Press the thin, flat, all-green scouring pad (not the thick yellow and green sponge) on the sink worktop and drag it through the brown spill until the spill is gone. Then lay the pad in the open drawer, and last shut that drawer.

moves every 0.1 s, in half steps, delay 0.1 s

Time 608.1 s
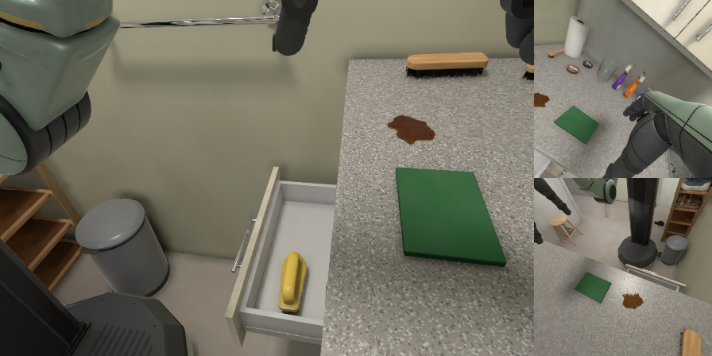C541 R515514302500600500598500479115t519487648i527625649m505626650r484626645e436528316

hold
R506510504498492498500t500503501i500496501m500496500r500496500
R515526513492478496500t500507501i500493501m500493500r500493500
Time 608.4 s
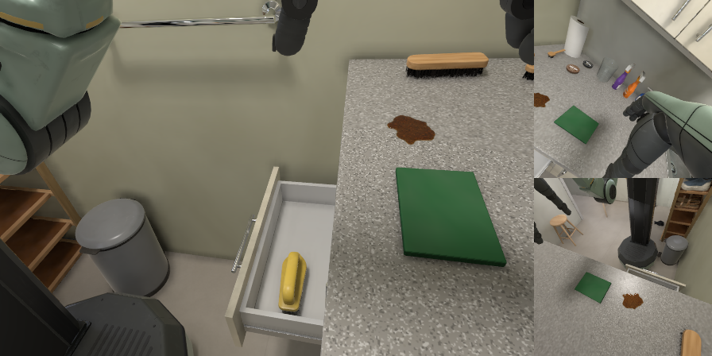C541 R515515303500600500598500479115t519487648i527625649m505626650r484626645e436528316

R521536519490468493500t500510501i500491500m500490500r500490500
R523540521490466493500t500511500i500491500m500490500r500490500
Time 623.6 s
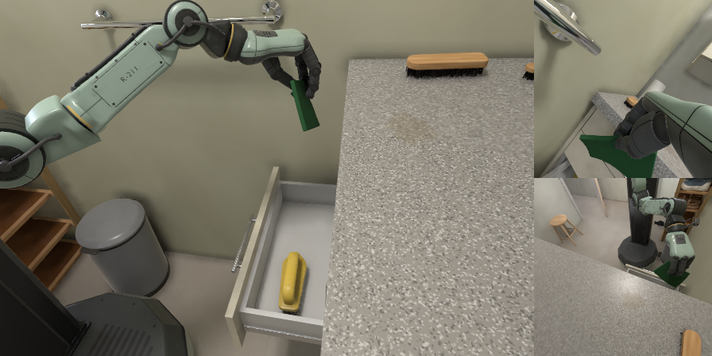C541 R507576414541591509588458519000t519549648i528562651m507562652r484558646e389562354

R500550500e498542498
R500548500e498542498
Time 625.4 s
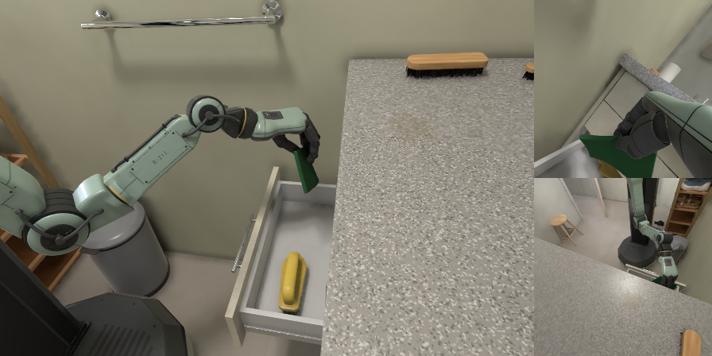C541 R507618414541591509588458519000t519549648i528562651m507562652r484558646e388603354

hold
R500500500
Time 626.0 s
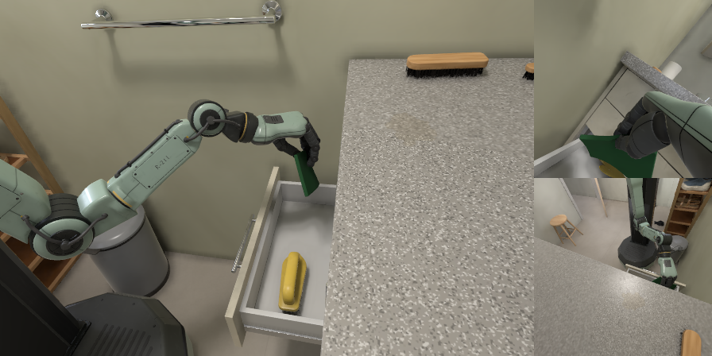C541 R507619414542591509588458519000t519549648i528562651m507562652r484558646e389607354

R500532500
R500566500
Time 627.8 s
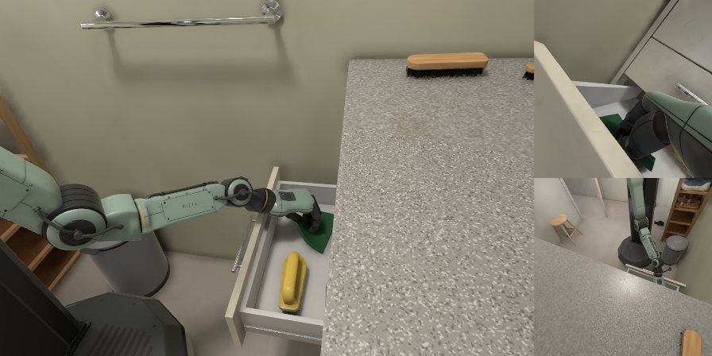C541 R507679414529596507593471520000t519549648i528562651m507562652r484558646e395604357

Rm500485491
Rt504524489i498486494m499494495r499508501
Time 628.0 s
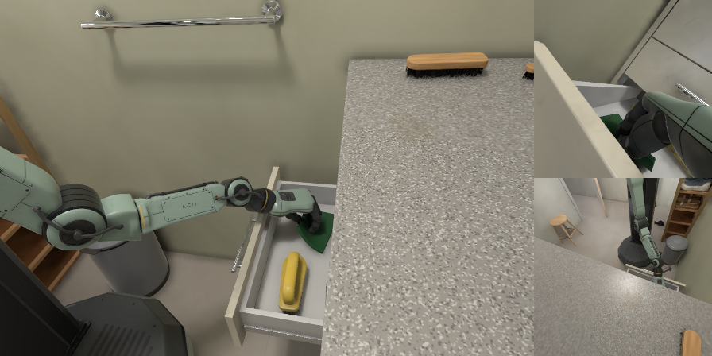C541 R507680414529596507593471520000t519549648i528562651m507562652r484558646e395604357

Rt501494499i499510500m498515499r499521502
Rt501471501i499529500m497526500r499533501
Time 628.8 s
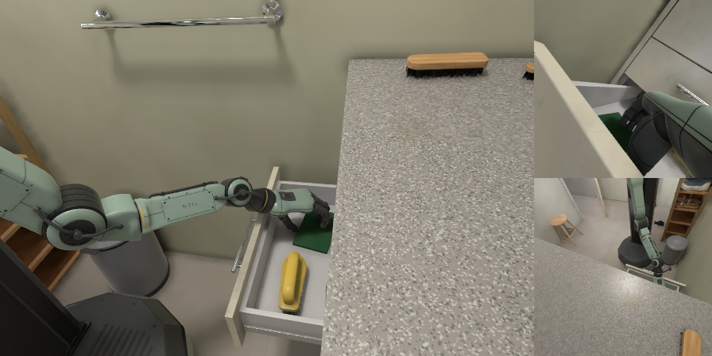C541 R507679414528596507593471520061t519516648i527596650m505595650r484596646e395604357

R500498500
R500476500
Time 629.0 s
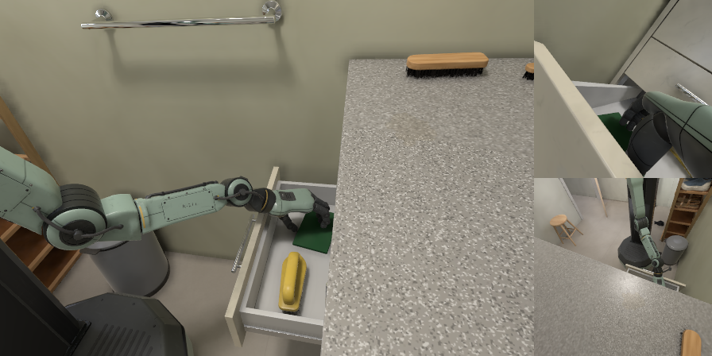C541 R507679414528596507593471520061t519516649i527596650m505595650r484596646e395604357

R498450500
R494430502500502496500
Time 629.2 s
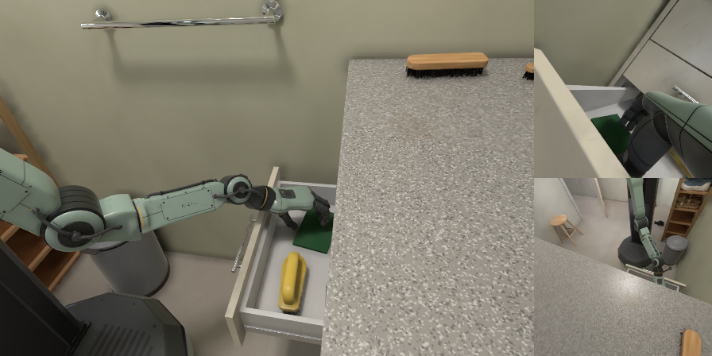C541 R507676414528596507593471520060t519516649i527596650m505595650r484596646e394604357

R488420503500506492500
R484414503501508488500
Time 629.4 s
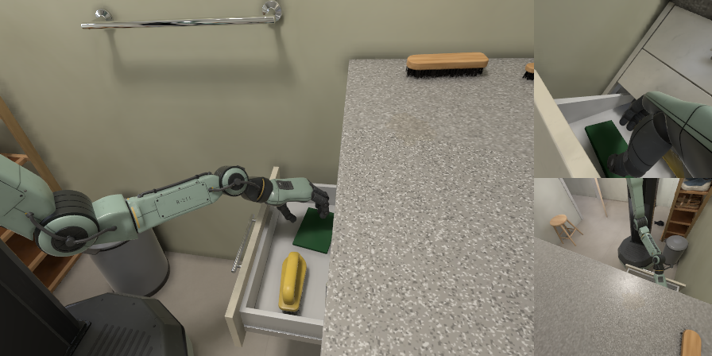C541 R506667415531595507593469519060t519516649i527596650m505595650r484596646e391606355

R480418505501510486500
R482432503501508488500
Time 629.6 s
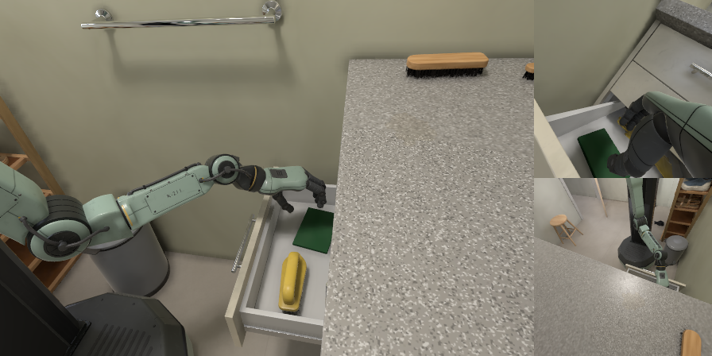C541 R504657415535593506592464516060t519516649i527596650m505595650r484596646e387607354

R488450503500506492500
R494474502
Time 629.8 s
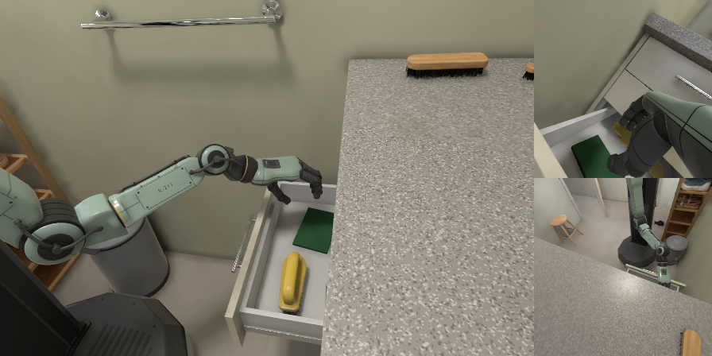C541 R503650415539592505591460513060t520516649i527596650m505595650r484596646e384608353

hold
hold
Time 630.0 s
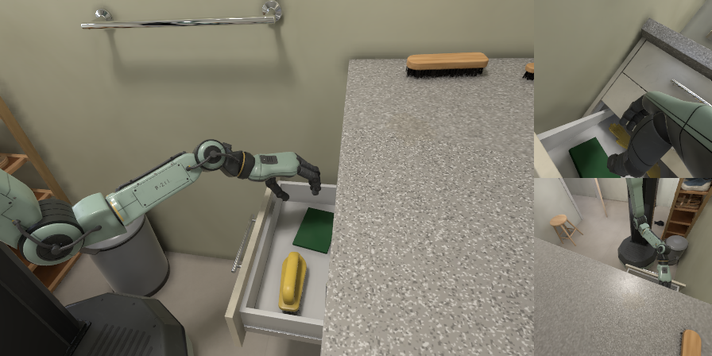C541 R502648415540591505591460512060t520516649i527596650m505595650r484596646e383609353

hold
R470500496500502500500
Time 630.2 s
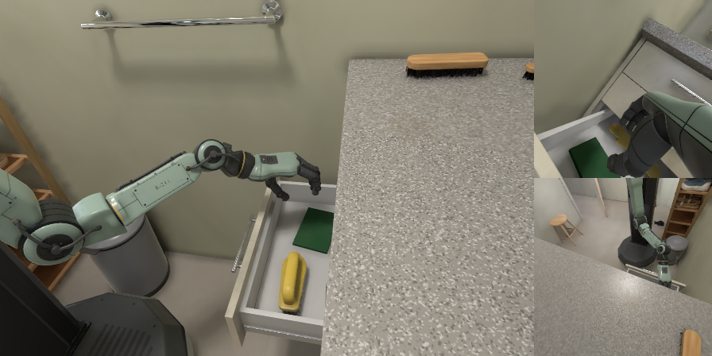C541 R502648415540592505591460512060t520516649i527596650m505595650r484596646e383609353

R434500492
R411502489500504500500
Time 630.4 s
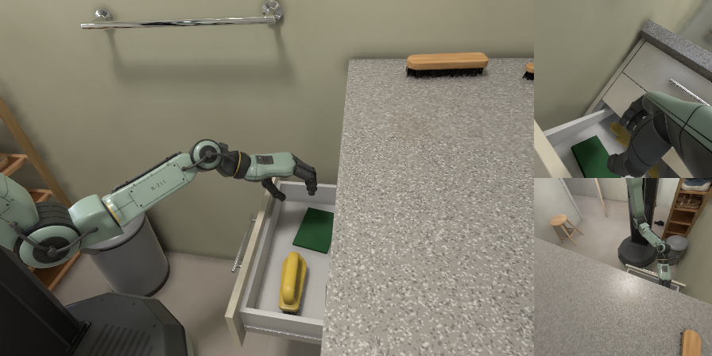C541 R497648415540592505591460511060t520516649i527596650m505595650r484596646e381609352

R399502488500504502500
R393504488500504504500
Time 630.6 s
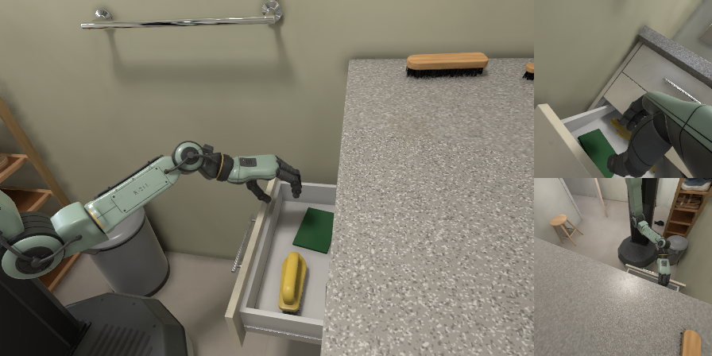C541 R487648414540591504591460510060t520516649i527596650m505595650r484596646e374611348

R391506486500506504500
R391506486
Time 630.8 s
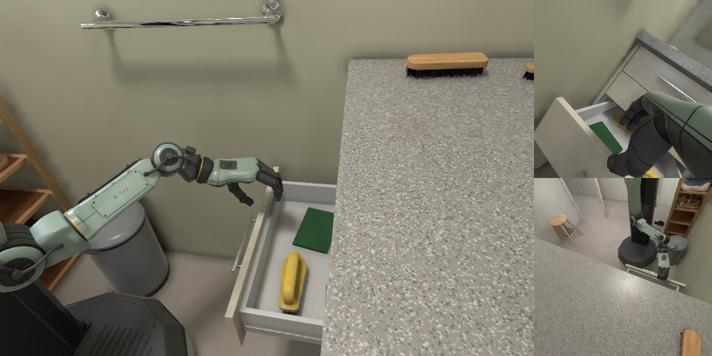C541 R475649412539592504592461508060t520516649i527596650m505595650r484596646e367612343

R393506486500504502500
R399522486500506504500
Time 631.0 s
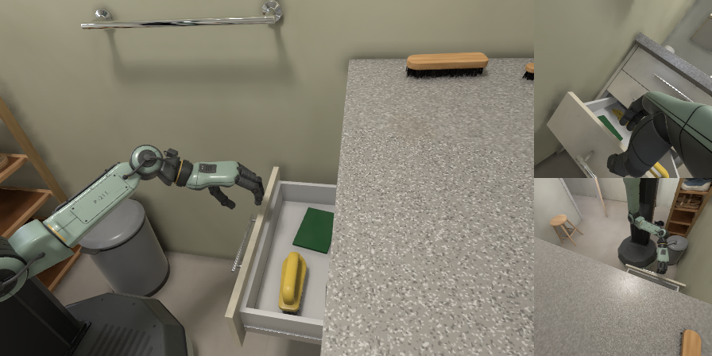C541 R463649410539592503592461507060t520516649i527596650m505595650r484596646e360613337

R409546489
R436574492498502502500
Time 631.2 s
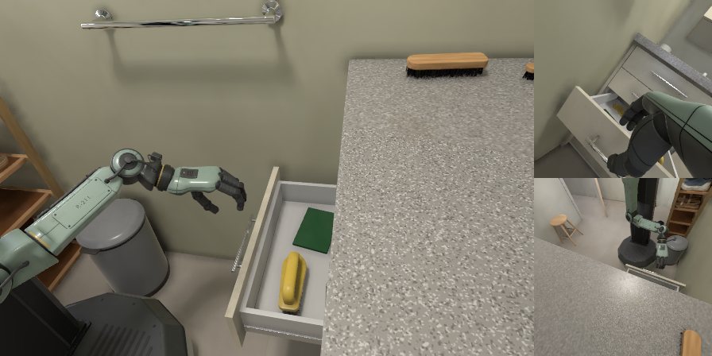C541 R452652409539592503592461504060t520516649i527596650m505596650r484596646e356613330

R464598496
R486608499
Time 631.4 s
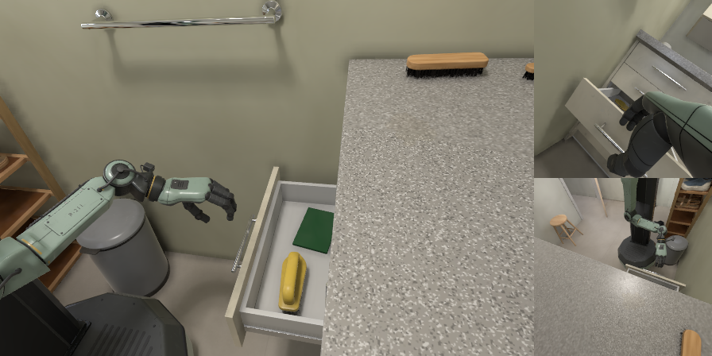C541 R446661408539592501592461504060t520516649i527596650m505595650r484596646e354613327

R498604500
R508586496
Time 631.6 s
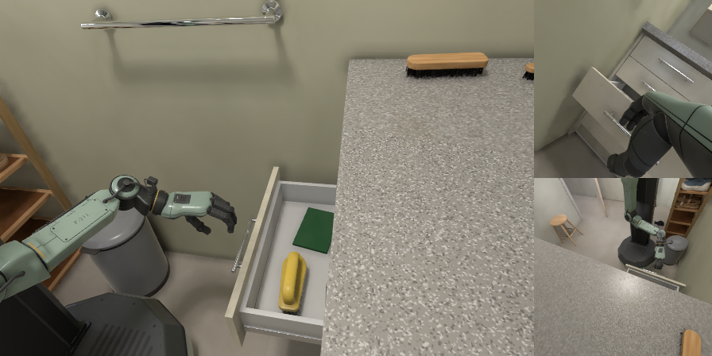C541 R445673408538592501592462504060t520516649i527596650m505595650r484596646e355613327

R520562495502500502500
R537534490
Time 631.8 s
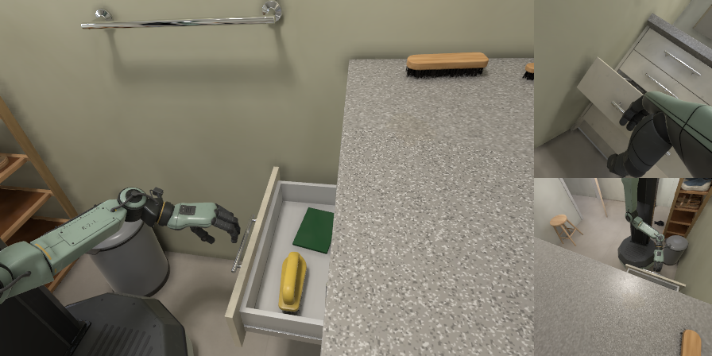C541 R446682408538592501592462504060t520516649i527596650m505595650r484596646e356613330

R551512487
R567504484500504500500
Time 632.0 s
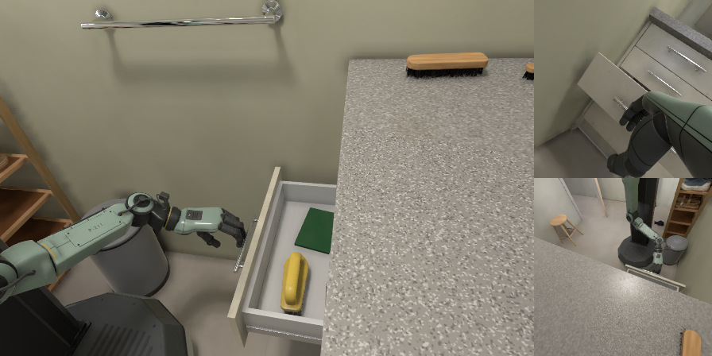C541 R451685407538593502592462504060t520516649i527596650m506594649r484594646e357613332

R581502481500506498500m499502501r500503500
R587500481500506498500r499504500
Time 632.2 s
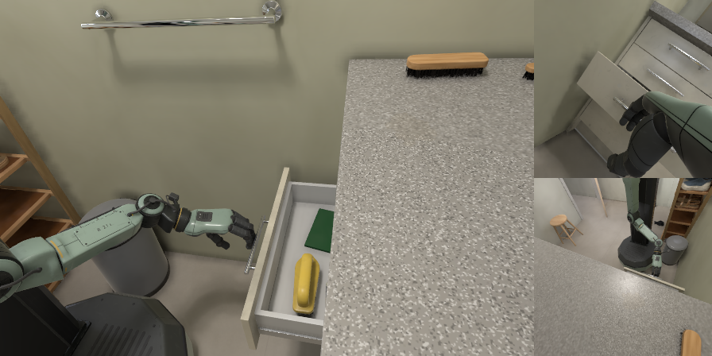C541 R459685405538592501592462502060t520516649i527596650m506594649r484594646e359613335

R587500479500506498500m499503501
R587498479500506498500
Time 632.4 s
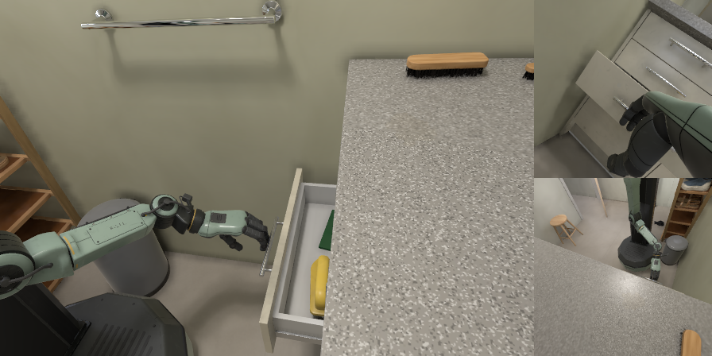C541 R468686403539592500592461501060t519516649i527596650m505595650r484595646e362613339

R587496479500506498500r499503499
R589496479500506496500
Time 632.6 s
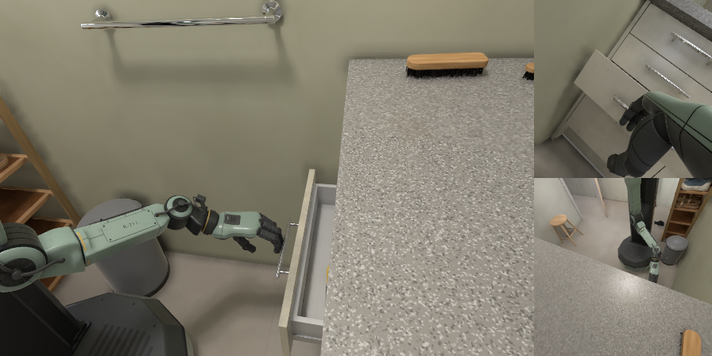C541 R478686400539592499592461499060t519516649i527596650m505595650r484596646e367612343

R587498479500506496500m500503500r499503500
R585498481500508496500
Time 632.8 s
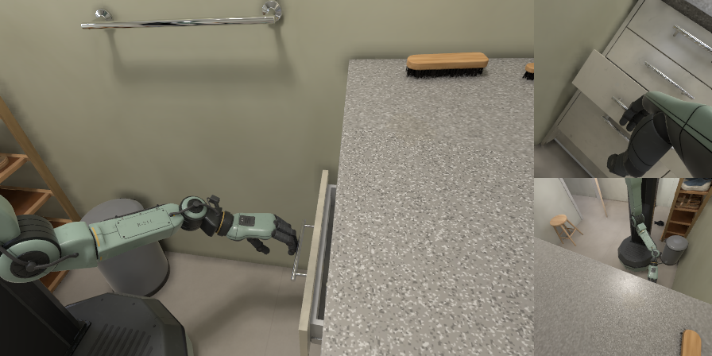C541 R488686398541591498591459497060t519516649i527596650m505595650r484596645e373611346

R581498481
R567498484500504498500
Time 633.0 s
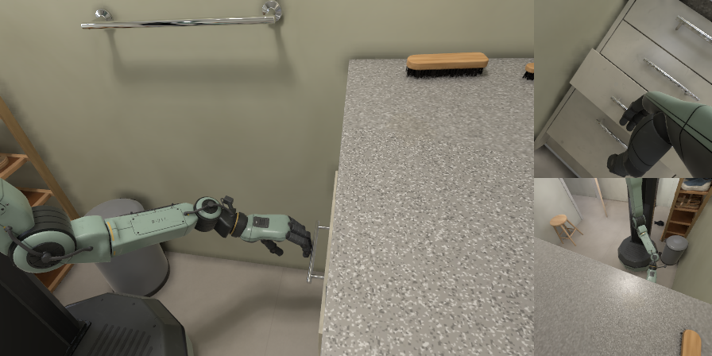C541 R497686396542591497591458494060t519516649i527596650m505595650r483598645e380610350

R551498489r500501500
R539498492r501499500
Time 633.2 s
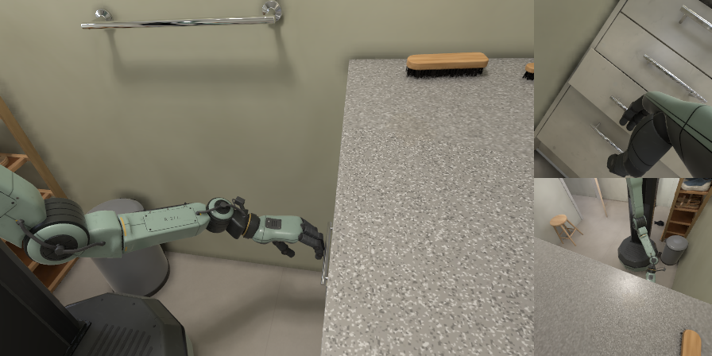C541 R504686394542591497590458493060t519516649i527596650m505596650r483598645e386608353

R533498492r501498500
R518498497
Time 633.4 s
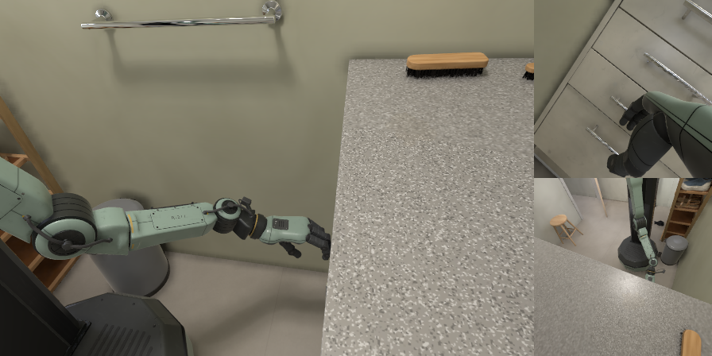C541 R509685393542591497590458493061t519516649i527596650m505597650r484598645e391606354

Rm500502500
Rm500504500
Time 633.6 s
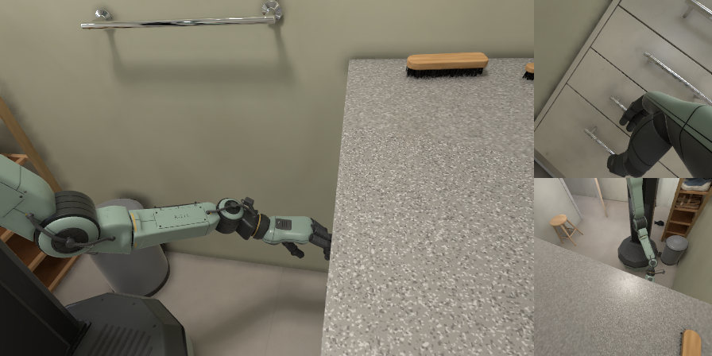C541 R510685393542591497590458493059t519516649i527596650m505593650r484596645e392606355

Rm500505500
R498498500t500499500i500501500m500507501r500502500
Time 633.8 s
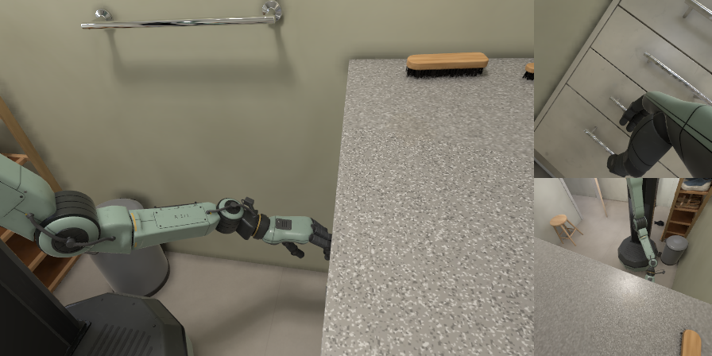C541 R510685393542590497590457493059t519516649i527596650m505592649r484596645e392606355

R478492505t500496500i500505500m500512501r500506500
R453486511t500499500i500501500m499509501r500502500
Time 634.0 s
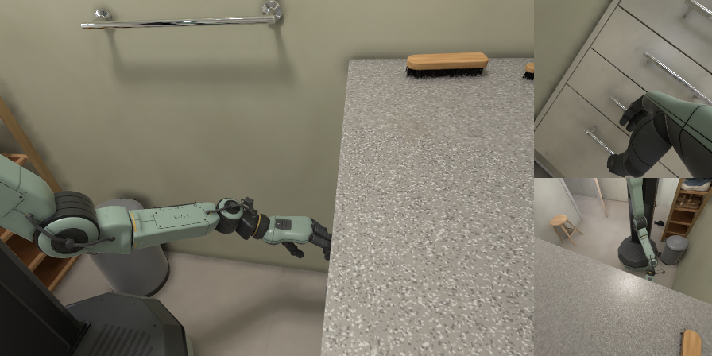C541 R509685393542591497590457493061t519516649i527596650m505595650r484597645e392606354

R433480516t500496500i500503500m500505500r500503500
R427478516t500498500m500499500r500501500
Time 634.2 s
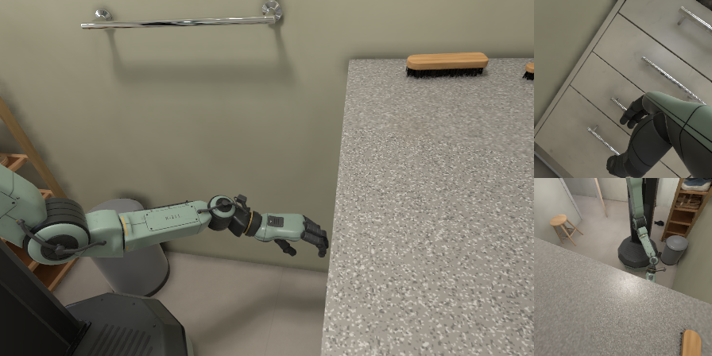C541 R503683395542591497590458493067t519514649i527599650m505602650r484600645e387608353

R437482514t500494500i500505500m500502500r500505500
R455488511t500492500i500508500m500505500r500507500
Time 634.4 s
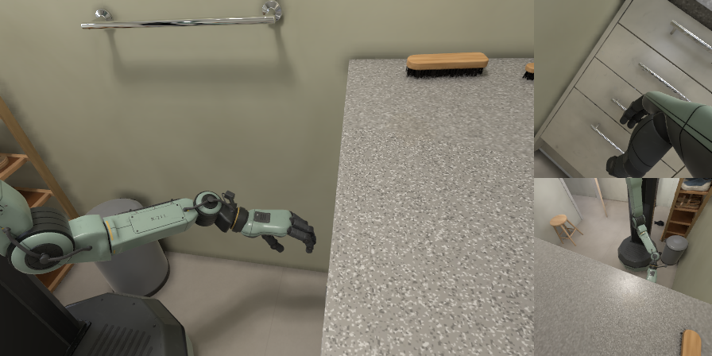C541 R495680397542591497590458493070t519512649i527600650m505602650r484601645e379610349

R478494507t500490500i500510500m500508500r500510500
Rr500507500
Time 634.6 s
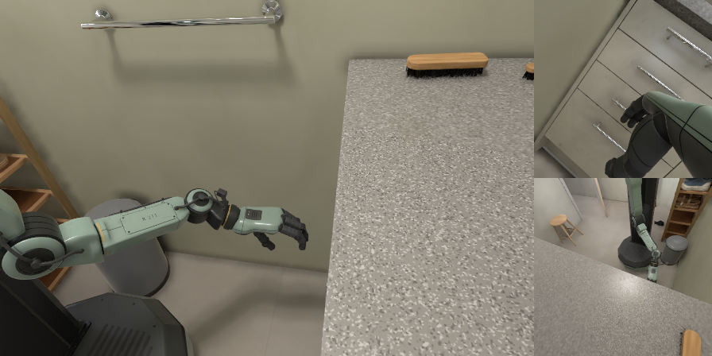C541 R491679397542591497590458493080t519507649i527606650m505606650r484606645e375611348

R498500500
hold
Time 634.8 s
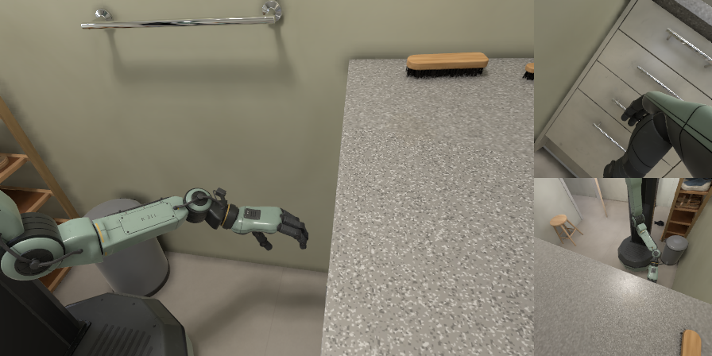C541 R491679398542591497590458493089t519502649i527610650m505610650r484611645e375611347

hold
hold
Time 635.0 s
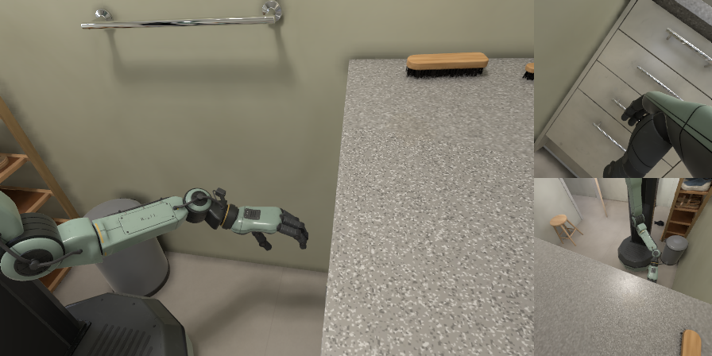C541 R490679398542591497590458493090t519501649i527611650m505610650r484611645e375611347

hold
hold
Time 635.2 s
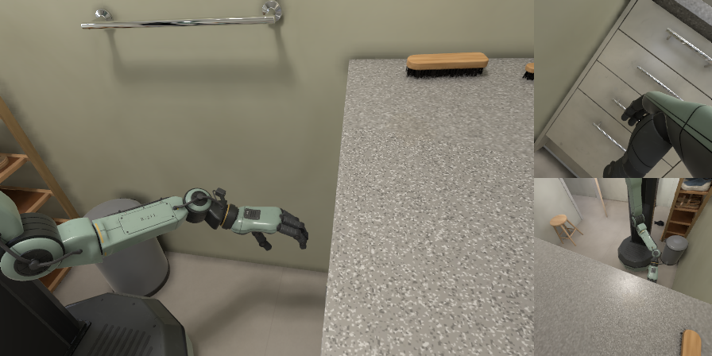C541 R490679398542591497590458493090t519501649i527611650m505610650r484611645e375611347

hold
hold
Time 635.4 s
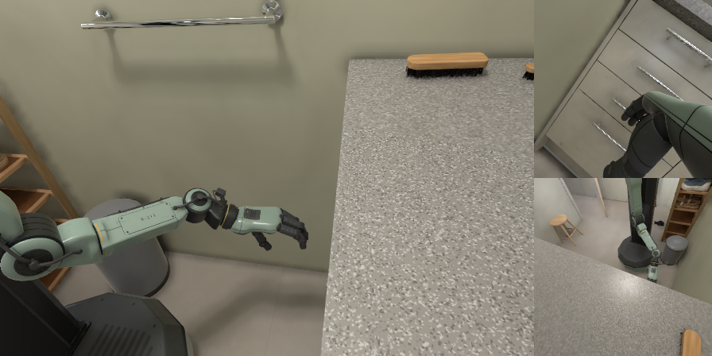C541 R490679398542591497590458493090t519501649i527611650m505610650r484611645e375611347

hold
hold
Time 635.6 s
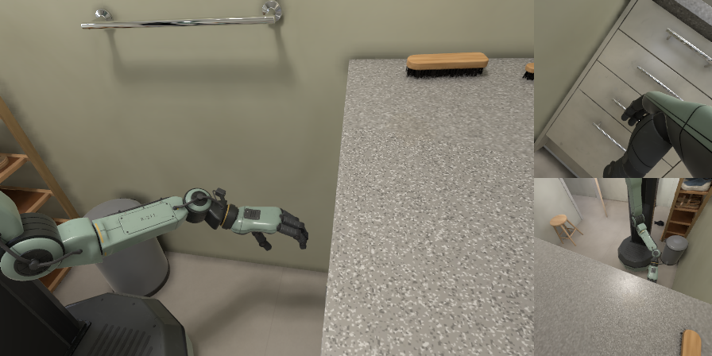C541 R490679398542591497590458493090t519501649i527611650m505610650r484611645e375611347

hold
hold
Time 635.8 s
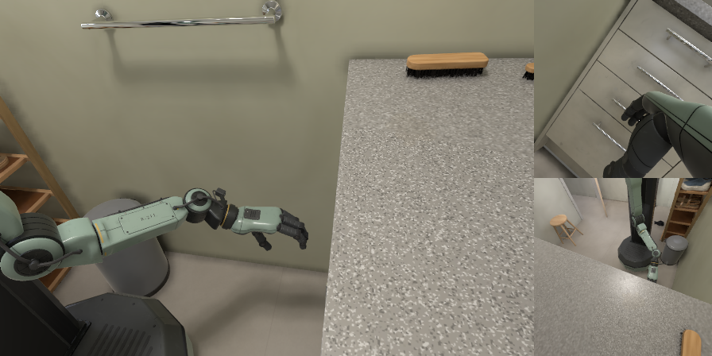C541 R490679398542591497590458493090t519501649i527611650m505610650r484611645e375611347

hold
hold
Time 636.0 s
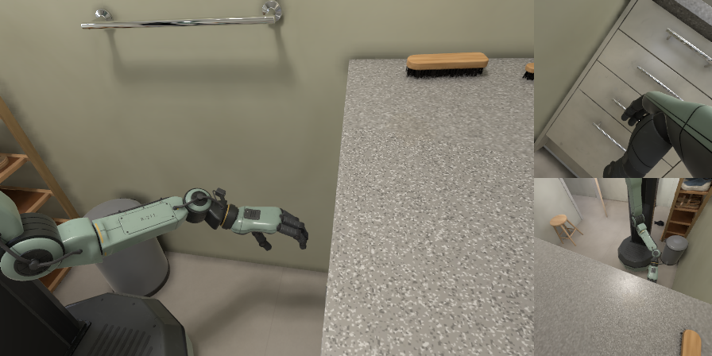C541 R490679398542591497590458493090t519501649i527611650m505610650r484611645e375611347

done
